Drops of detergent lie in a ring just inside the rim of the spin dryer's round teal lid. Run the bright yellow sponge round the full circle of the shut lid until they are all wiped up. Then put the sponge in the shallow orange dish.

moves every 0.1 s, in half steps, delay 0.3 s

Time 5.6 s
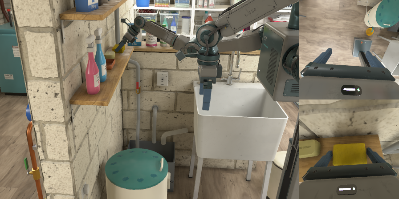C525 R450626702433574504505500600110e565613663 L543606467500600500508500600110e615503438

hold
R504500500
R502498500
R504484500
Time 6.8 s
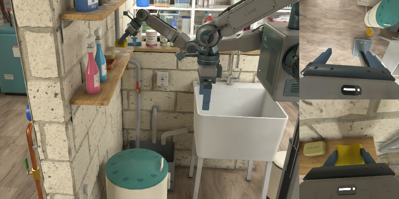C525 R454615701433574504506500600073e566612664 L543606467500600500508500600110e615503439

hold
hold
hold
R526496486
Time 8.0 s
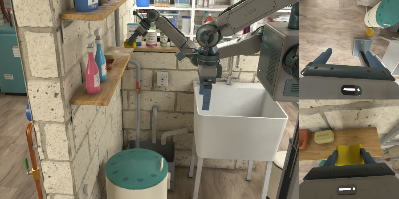C525 R470614691433574505506500600073e574627667 L543606467500600500508500600110e615503439

R565588409
R551602411496498502500
R541610415496496502500
R537612418496496504500
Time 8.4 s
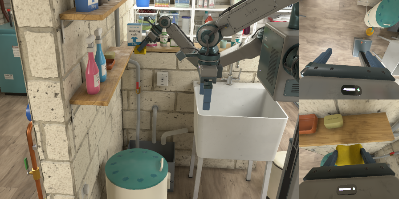C525 R485621677432573504506500600073e585642669 L543606466500600500508500600110e615503439

R535612420
R535612418496498504500
R533612420496498504500
R533614418
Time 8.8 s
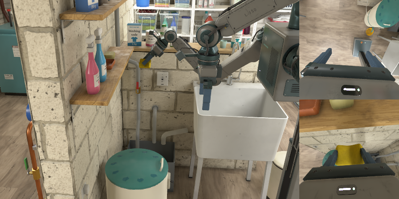C525 R492639664431572502505502600073e596656664 L543606467500600500508500600110e615503439

R533614420498498504500
R533614420498498504500
R533614420498498504500
R533612420496498504500
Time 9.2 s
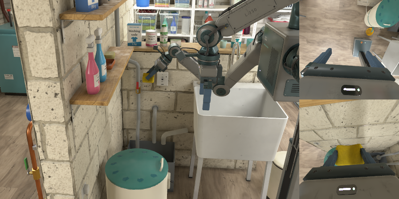C525 R497657651430571500504504600073e607669654 L543606466500600500508500600110e615503439

R533612420496498504500
R533610422
R531606426498498504500
R527588438
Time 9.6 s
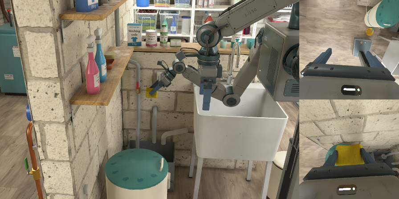C525 R501675639428570498503505600073e619679640 L543606466500600500508500600110e615503439

R521568452
R514542470
hold
hold
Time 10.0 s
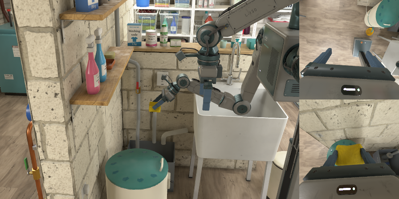C525 R506691628427568497502506600073e630685626 L543606466500600500508500600110e615503439

hold
hold
hold
hold
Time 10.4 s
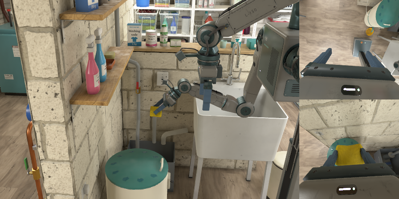C525 R507695625427568497502506600073e633686621 L543606466500600500508500600110e615503439

R502500502 L504502500
R502508502e500512504 L504508502e496512502
R502520502e500522504 L504520502e496522502
R502532500e500536502 L502530502e498534504
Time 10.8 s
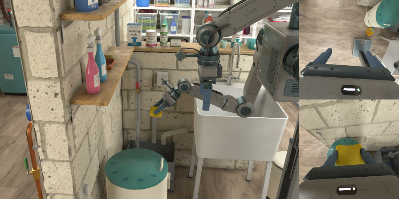C525 R507695625427568497502506600073e633686621 L543606466500600500508500600110e615503439

R502542500e498546502 L502540502e498544502
R502550500e500552502 L502550502e496552502
R502560502e502556502 L502560500e492558500
R502564502e502556502 L504564500e490560500
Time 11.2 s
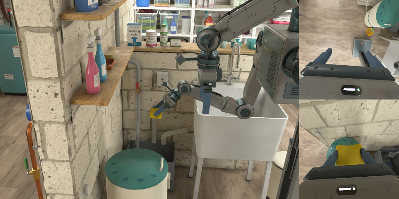C525 R507699625427568497501507600073e633689621 L543610466500600500508500600110e615505439

R502564502e502556502 L504564500e492560500
R502560500e500556500 L504560502e494558500
R502556500e500556500 L502556502e494558502
R502552500e498556502 L502552502e498556504
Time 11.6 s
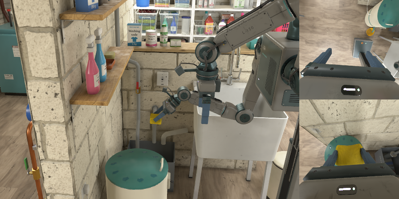C525 R507708625427568497501507600073e633697621 L543619466500600500508500600110e614514438

R502554500e498558502 L502552502e498556504
R502556502e500558502 L502554502e498558502
R502556502e500558502 L502554502e498558502
R502556502e500558502 L502556500e496558502
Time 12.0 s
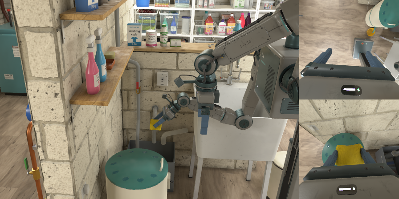C525 R507718625427568497501506600073e633706621 L543629466500600500508500600110e614523438

R502554500e498558502 L502556500e496558502
R502556500e500558502 L504558500e496558502
R502556500e500558502 L504556502e496558502
R502554500e498558502 L504554502e498556502
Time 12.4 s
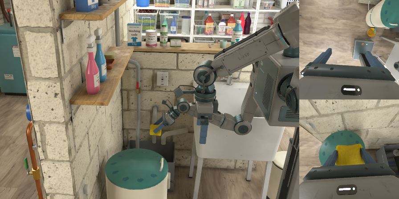C525 R507727625427568497501506600073e634715621 L543638466500600500508500600110e614532438

R502556500e500558502 L502554502e498558502
R502554500e498558502 L502554502e498558502
R502556502e498558502 L502556502e496558502
R502554502e498558502 L502554500e498556502
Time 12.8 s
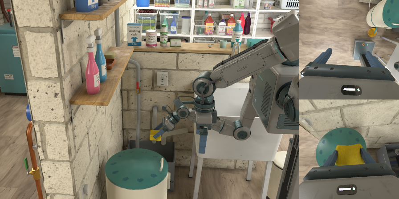C525 R507736625427568497501507600073e634724621 L543647466500600500508500600110e614541438

R502554502e498558502 L502554500e498556502
R502554500e498558502 L502554500e498558502
R502556500e500558502 L504556502e496558502
R500556500e498558502 L504556502e498558502
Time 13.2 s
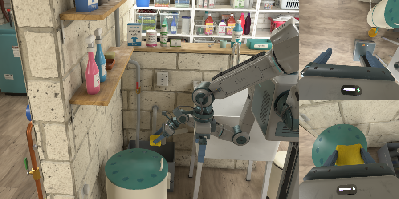C525 R507745625427568497501506600073e634733621 L543656466500600500508500600110e614550438

R500556500e498558502 L504556502e498558502
R502558500e500558502 L502556502e496558502
R502554500e500558502 L502554500e498556502
R502554502e500556502 L502552500e498556502
